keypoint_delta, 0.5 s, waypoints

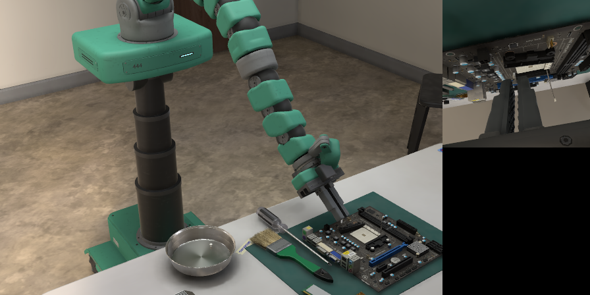R 239 796 1176, 48 64 -61, 79 0 62, 6. Camera 846, -2 46 89, 100 4 0

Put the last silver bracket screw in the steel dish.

R423450492476505491487505491
